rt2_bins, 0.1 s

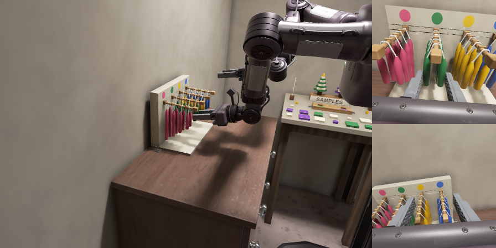R 552 -96 263, 98 1 -17, 0 -100 -6, 70. L 607 33 121, 98 1 -21, 1 -100 -1, 40. Base. Camera 301 953 501, 33 -86 -40, -93 -37 3

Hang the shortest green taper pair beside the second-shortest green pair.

0 128 128 128 128 128 128 93 128 129 128 128 128 128 133 128 128 128
